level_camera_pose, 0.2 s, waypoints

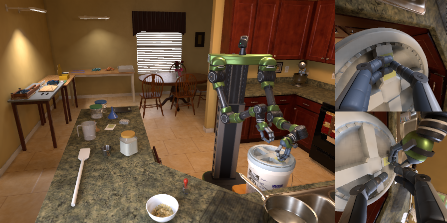R 736 749 1449, 29 62 -73, 23 -79 -57, 13, tips 0 -16 145, 12 14 147, -12 15 147. L 774 831 1342, -38 87 -30, -90 -42 -8, 0, tips 0 6 143, 12 -5 146, -12 -2 142. Base. Camera 1859, 0 35 94, 100 -1 0
R684687612529562427523421443013t500500500i500500500m500500500 L694708586462587470410458492000t500500500i500500500m500500500 B500500500

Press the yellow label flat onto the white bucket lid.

R684687612529562427523421443012m500499500 L696709581462587470410458492000t500499500m500493504
